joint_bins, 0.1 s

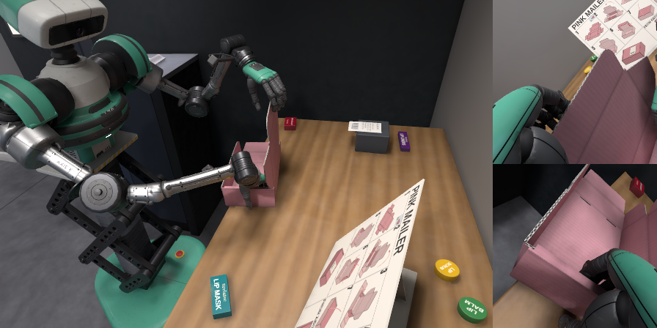R joints 60 9 -47 57 73 -82 -69, 547 6 21, 1 -4 -100, -17 98 -4, 25, tips 15 28 124, 20 68 125, 4 68 125, -12 68 122, -27 70 109. L joints 44 27 -9 111 46 -88 -2, 562 176 260, 22 -13 -97, -84 48 -26, 63, tips 15 -8 124, 21 -85 125, 4 -85 125, -13 -86 121, -27 -88 109. Torso joints 255. Base. Camera 822 -647 649, -32 76 -57, 94 33 -9

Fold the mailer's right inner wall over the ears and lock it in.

128 129 128 129 128 128 129 77 128 127 129 128 129 129 128 129 129 128 130 128 128 129 128 128 128 128 128 128 128 128 167 128 128 128 128 128 128 128 128 128 128 128 128 128 128 128 128 128 128 128
